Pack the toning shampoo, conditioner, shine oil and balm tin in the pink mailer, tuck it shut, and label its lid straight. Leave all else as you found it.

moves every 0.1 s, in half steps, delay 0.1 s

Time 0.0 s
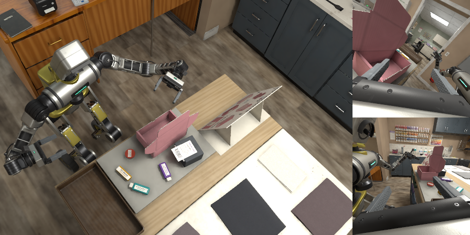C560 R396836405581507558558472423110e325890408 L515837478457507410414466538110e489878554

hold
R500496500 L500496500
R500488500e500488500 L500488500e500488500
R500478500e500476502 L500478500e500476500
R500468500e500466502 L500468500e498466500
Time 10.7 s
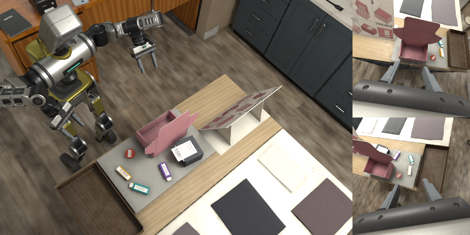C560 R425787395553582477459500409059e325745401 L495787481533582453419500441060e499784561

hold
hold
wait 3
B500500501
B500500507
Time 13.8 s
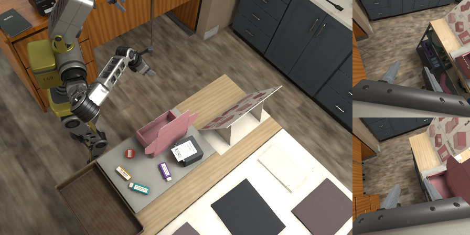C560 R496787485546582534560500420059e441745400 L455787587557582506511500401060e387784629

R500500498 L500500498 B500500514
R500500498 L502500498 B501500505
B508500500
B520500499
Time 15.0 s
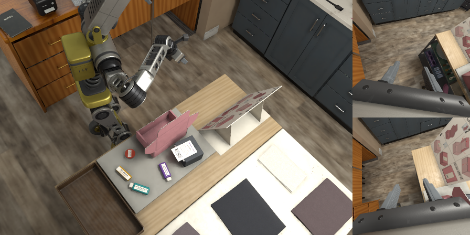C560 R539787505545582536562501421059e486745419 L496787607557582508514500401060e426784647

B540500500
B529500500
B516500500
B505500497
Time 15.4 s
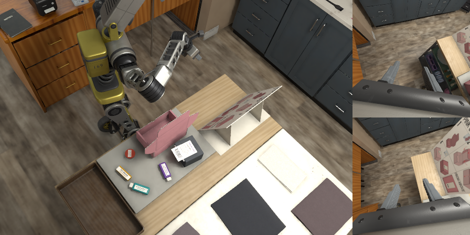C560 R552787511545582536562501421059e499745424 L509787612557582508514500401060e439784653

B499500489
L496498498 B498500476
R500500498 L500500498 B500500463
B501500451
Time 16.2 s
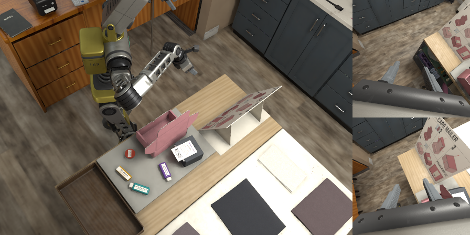C560 R545787484552582524542501409059e477745414 L527787593557582494490500400060e466784650

R500500500498502500500 B500500426
R500500500 B500500428
R500500500500500500500 B500500433
B500500440
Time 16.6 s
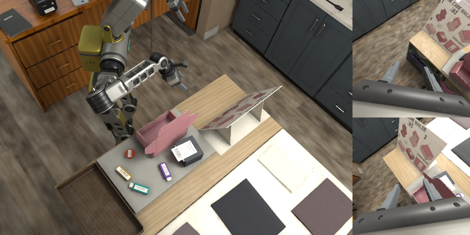C560 R532787459556582510517500402059e445745408 L541787569554582480466500406060e499784638

B500500450
L500500502 B500500461
B500500473
R502500502 L500500502 B500500486
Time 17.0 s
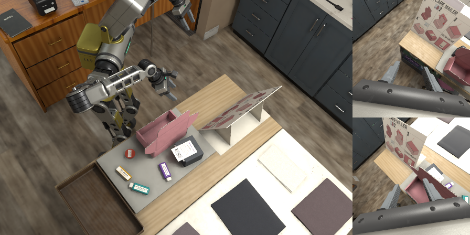C560 R523787448557582503505500400059e431745408 L546787556551582474455500411060e513784629

L500500502
R502500502
hold
hold
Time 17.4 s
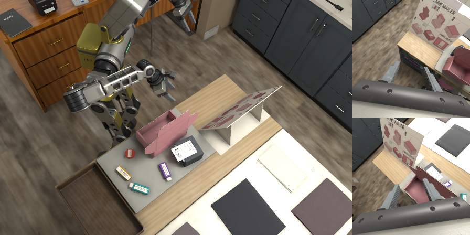C560 R523787448557582503504500400059e431745408 L547787556551582473454500411060e514784629

R498500500
R488494497498498496500
R474486494497498490500
R451472490494496481500
R433464484492492475500
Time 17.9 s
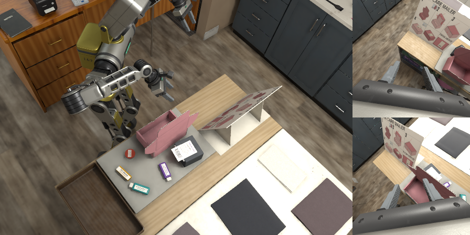C560 R520786447560580502505499400059e427748406 L547787556551582473454500411060e514784629

R436466475490488475500
R451474464488486479500
R478488450489482487500
R503502436490480495500
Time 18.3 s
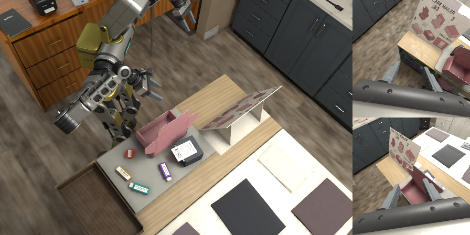C560 R507778442574567503512490401059e419773396 L546787556551582473454500411060e514784629

R525516422490476503500
R539526413487474509500e546572498
R544530407487474511500e514538501
R542530409487474511500e502512500
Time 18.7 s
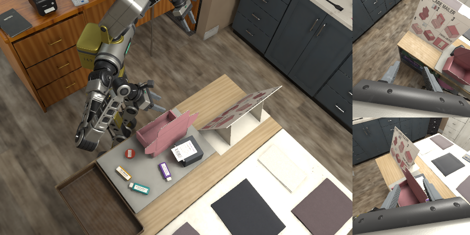C560 R513781424572569512533482407059e434799392 L547787556551582473454500411060e514784629

R537526421489476509500
R532518434491480507500
R527516440494484505500e492466497
R528518434492484505500e526500498
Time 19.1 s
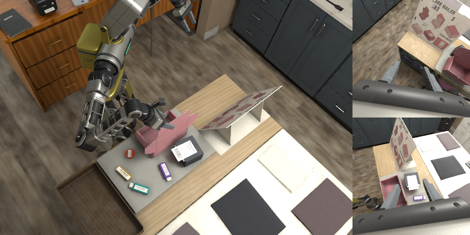C560 R520786408564574519550479416059e433795392 L547787556551582473454500411060e514784629

R532520430492482505500e558520499
R536524431491478507503e568518502
R534530431489476509500
R530536434487474509500
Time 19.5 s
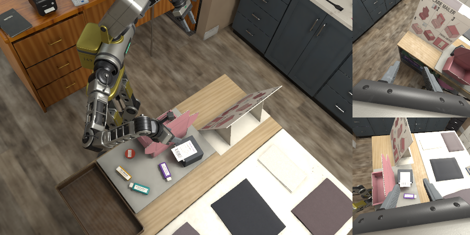C560 R527791393557578524563477426062e447798392 L547787556551582473454500411060e514784629

R523544446485472509500e542496506
R513550459485472511500e532494505
R504554472485472511500e518498503
R499560486485470509500e508508503
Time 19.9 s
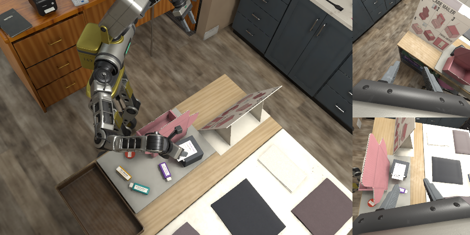C560 R531799383547584527577475442062e454798393 L547787556551582473454500411060e514784629

R492566495483470509500
R490570505483470511500
R487570509483470511500
R485570509483470511500
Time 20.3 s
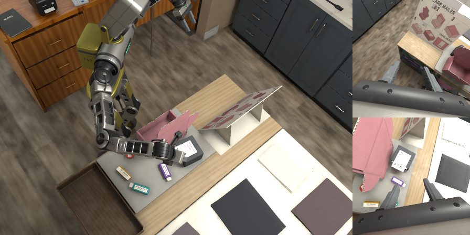C560 R530813382534590526590476464062e454800393 L547787556551582473454500411060e514784629

R485570509483470511500
R487570511483470509500
R487570509485470509500
R485568509485470511500
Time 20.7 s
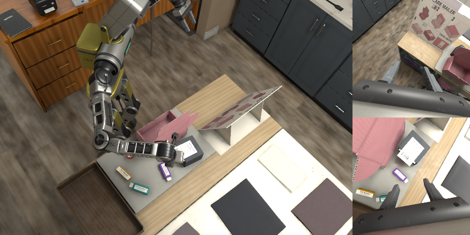C560 R527831385521596520598481492062e450804393 L547787556551582473454500411060e514784629

R485568509483470511500
R487570509483468511500
R487568507483468511500
R489566507485470509500
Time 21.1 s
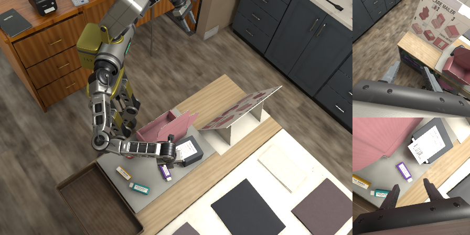C560 R524846386509599511598489518062e449807394 L547787556551582473454500411060e514784629

R487564507485472509500
R489558507485474509500
R494542505490482505500
R496524504496490504500
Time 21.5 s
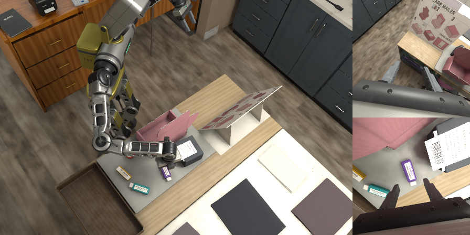C560 R521859388501600501592499538062e449810394 L547787556551582473454500411060e514784629

R498510502498496502500
hold
R500500500
hold
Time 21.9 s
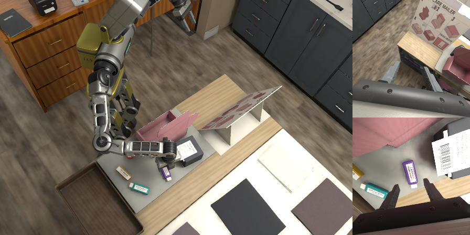C560 R521862388500600500591500541062e449810394 L547787556551582473454500411060e514784629

R500502500
R500512500
R500528500
R500546500500498500500
R502558500
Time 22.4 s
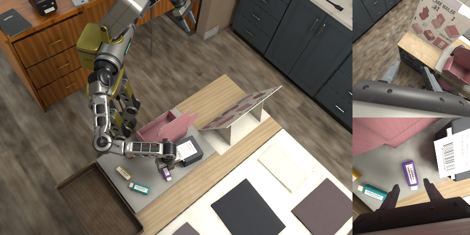C560 R521866388500600500591500541062e449811395 L547787556551582473454500411060e514784629

R500558502
R500548502
R500532500
R500520500
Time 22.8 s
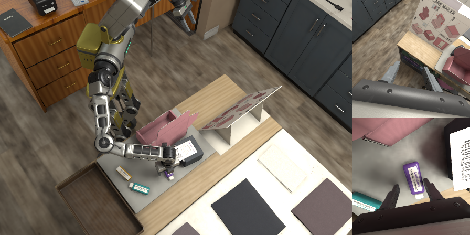C560 R521877388500600500591500541063e449815396 L547787556551582473454500411060e514784629

hold
hold
R498500498500500500460
R498500498500500500460
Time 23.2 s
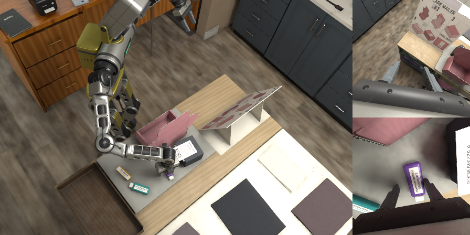C560 R521879389500600500591500542063e450815396 L547787556551582473454500411060e514784629

R498500500500500500460
R500500500500500500490
R500500500500500500490
R500494500500500500490
R500484500
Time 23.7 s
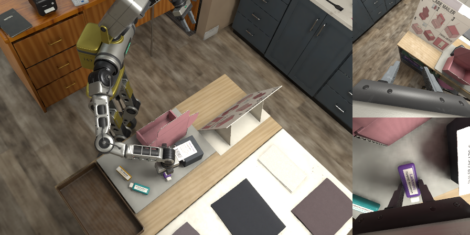C560 R521879388500600500591500542037e449815396 L547787556551582473454500411060e514784629

R502466500
R500450500
R500454500
R500468500
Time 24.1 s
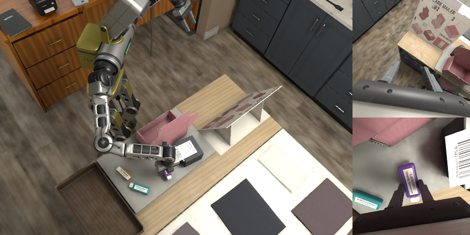C560 R521872388500600500591500542037e449813395 L547787556551582473454500411060e514784629

R500482500
hold
hold
hold
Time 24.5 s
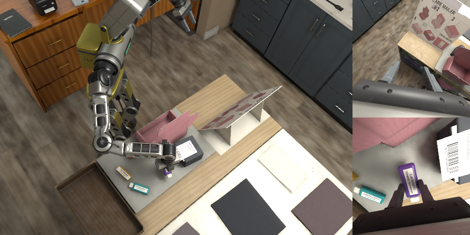C560 R521868388500600500591500542037e449811395 L547787556551582473454500411060e514784629

R490492495
R475478490502500502500
R454460480506498502500
R436444473508496503500
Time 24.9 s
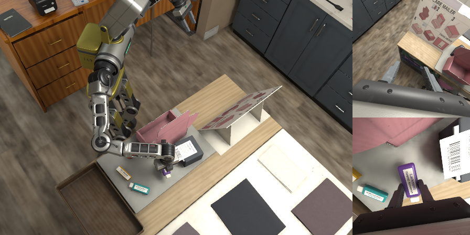C560 R517864387499600501591500542037e444807393 L547787556551582473454500411060e514784629

R426436470510494505500
R424438474510494505500
R425446488508494503500
R428456502504494502500
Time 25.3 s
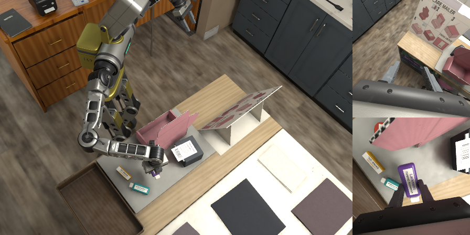C560 R503853381497600507589499545037e434797392 L547787556551582473454500411060e514784629

R428468522502494500500
R431480538502494498500
R433494559502494498500
R438504573500494496500
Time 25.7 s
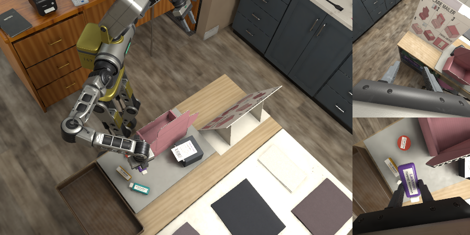C560 R486845387497600508587498550037e416774397 L547787556551582473454500411060e514784629

R445508580498492496500
R455510583496492496500
R477512578496492496500
R500512570498492498500
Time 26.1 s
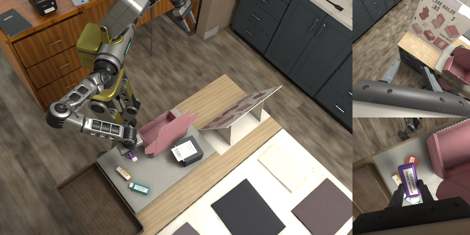C560 R475847402500600506584497554037e409765403 L547787556551582473454500411060e514784629

R525510562498494500500
R545510558496494500500
R570512552496492500500
R586512547496492500500
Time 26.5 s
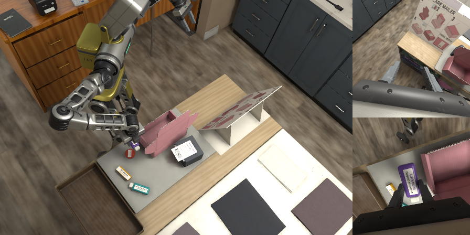C560 R482850418501600503581498559037e418774396 L546787556551582473454500411060e514784629

R589518542496494500500
R579526537496494500500
R558542527e574606506
R539558517498496500500e545562510
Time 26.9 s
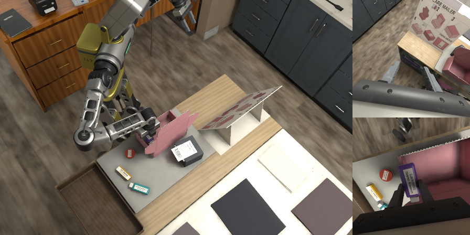C560 R500855427500600501578499563037e437804393 L547787556551582473454500411060e514784629

R519572510
R506580504
R500572500
R498556500
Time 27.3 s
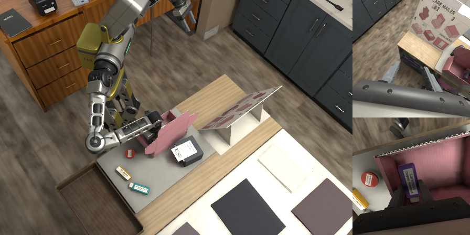C560 R503871428500600500577500564037e440812394 L547787556551582473454500411060e514784629

R498538500
R500522500500500500510
R500510500500500500507
hold
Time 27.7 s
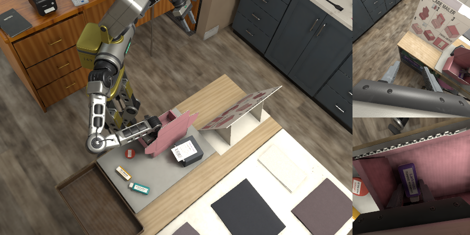C560 R503878428500600500577500564047e440814395 L547787556551582473454500411060e514784629

hold
hold
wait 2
R500484500
R502466502
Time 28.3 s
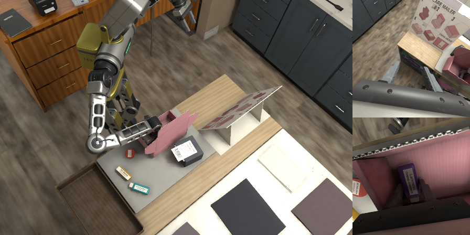C560 R503878428500600500577500564044e440813395 L547787556551582473454500411060e514784629

R504438504
R504414504500502500500
R496406502500506500500
R488410499500510500500
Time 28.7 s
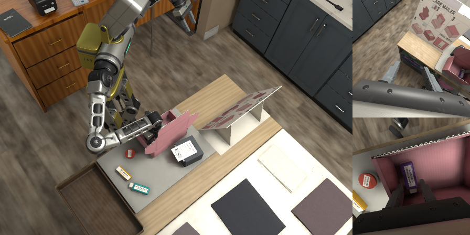C560 R504862429500600500578500563044e440808393 L547787556551582473454500411060e514784629

R478422494500518502500
R467434487500526502500
R457444484500530500500
R453448484500534500500
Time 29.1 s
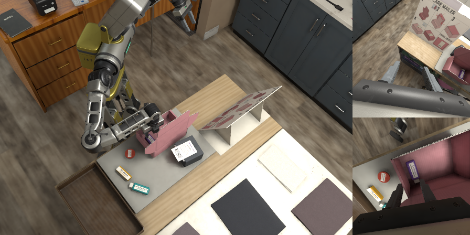C560 R498846427500600500587500550044e434797392 L547787556551582473454500411060e514784629

R449450482500538502500
R449450482500538502500
R451450482500536500500
R449452482502536500500
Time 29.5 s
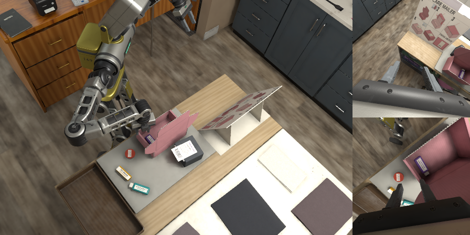C560 R488836424500600499596501527044e423783393 L547787556551582473454500411060e514784629

R450452480502536500500e428438542
R452452480500536500500
R458454478500536502500
R466460473500538502503
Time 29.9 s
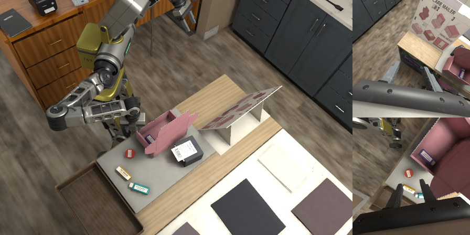C560 R476824419500600500600500497044e405766405 L547787556551582473454500411060e514784629

R481468464500538500500
R494474457500536498503
R510482449500536498500
R525490442500536498504
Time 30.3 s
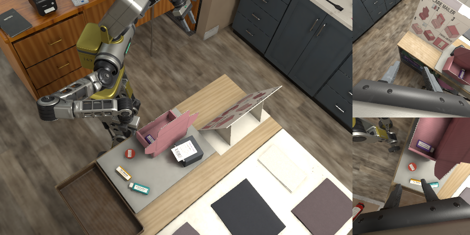C560 R473818412500600500596500472050e400763409 L547787556551582473454500411060e514784629

R540500433500536496500
R550506428501536494504
R552510428499536494500
R548514432498536496500
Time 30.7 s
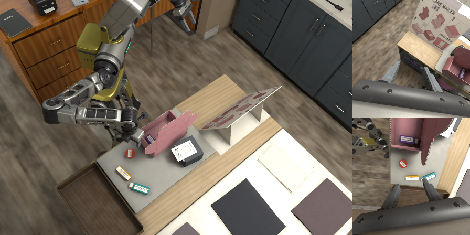C560 R480817398503600501585498447058e407764404 L547787556551582473454500411060e514784629

R541520439498536496500
R533526447500536498504
R524532456500536498500
R515538463500536500500
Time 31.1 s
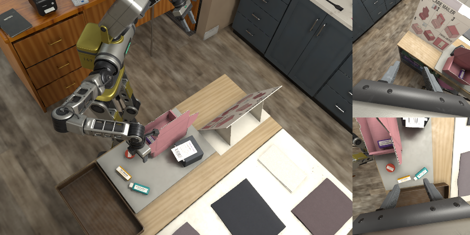C560 R489821385505600499567496425062e415769399 L547787556551582473454500411060e514784629

R506542470500538500500
R500548476500538500500
R498550480500536502500
R496552480500536502500
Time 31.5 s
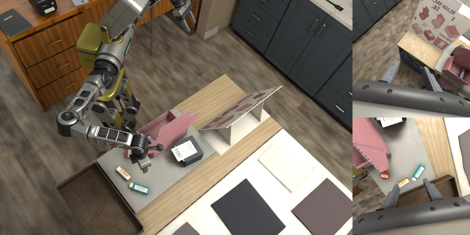C560 R491832377504600499540497408062e419773396 L547787556551582473454500411060e514784629

R496552480502536502500
R496550482502536500500
R494552481500536502500
R494552481500536502500
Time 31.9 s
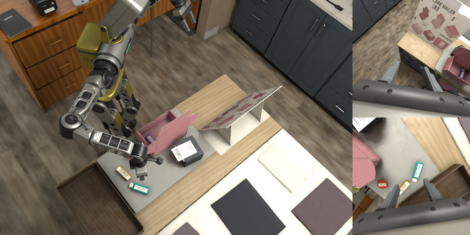C560 R490843373503600499513498401062e421775395 L547787556551582473454500411060e514784629

R496552482502536502500
R496550482502536502500
R496550482502536502500
R496544482500532500500
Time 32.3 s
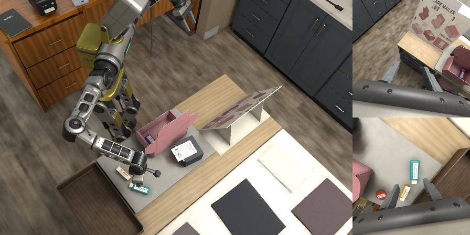C560 R489855369500600500485500401062e424781394 L547787556551582473454500411060e514784629

R497534488500524500500
R499522494500516500500
R498510496
hold
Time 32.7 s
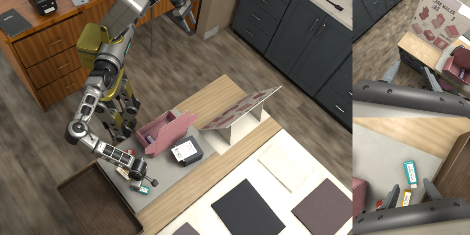C560 R488861366500600500469500405062e425783393 L547787556551582473454500411060e514784629

hold
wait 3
R502498500
hold
hold
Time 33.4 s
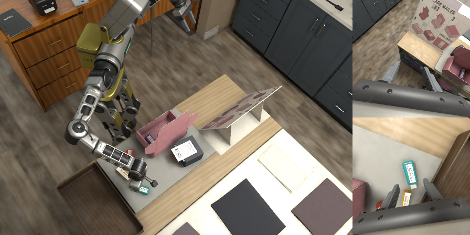C560 R488861366500600500469500405062e425783393 L547787556551582473454500411060e514784629

hold
R500512500
R500524500
R500544500
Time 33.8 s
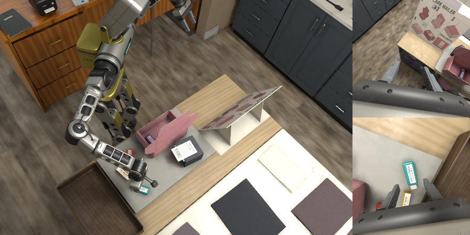C560 R488864366500600500469500405062e425784393 L547787556551582473454500411060e514784629

R498558500
R498560498
R500550498500502500500
R500536500
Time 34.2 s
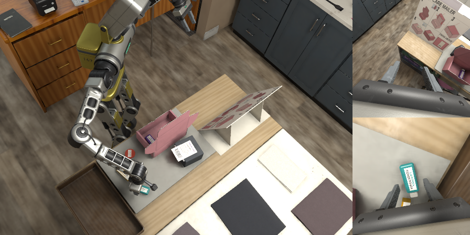C560 R488875366500600500469500405062e427789392 L547787556551582473454500411060e514784629

R500522500
R500510500
hold
hold
